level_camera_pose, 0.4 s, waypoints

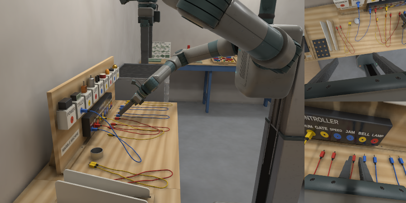R -180 534 1397, -70 71 8, 12 0 99, 24. L -18 126 891, 0 100 0, 8 0 100, 128. Base. Camera 583, 0 31 95, 100 -1 0
R455633599430571508512500599024 L496532473500600500508500600128 B500500500

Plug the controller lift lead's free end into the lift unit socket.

R450642599429570508512500599024 L495532473500600500508500600128
